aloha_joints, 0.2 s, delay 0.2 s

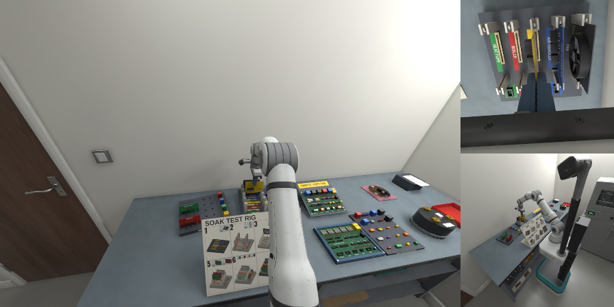R joints 10 45 75 0 60 -95, 701 -117 185, 1 0 -100, 100 -9 1, 0. Torso joints 583. Base. Camera 13 136 791, 86 -13 -49, -15 -99 0
[0.182, 0.789, 1.301, 0.002, 1.045, -1.659, 0.00, 0.583, 0.000, 0.000, 0.000]

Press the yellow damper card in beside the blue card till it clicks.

[0.181, 0.828, 1.309, 0.002, 1.006, -1.658, 0.00, 0.583, 0.000, 0.000, 0.000]
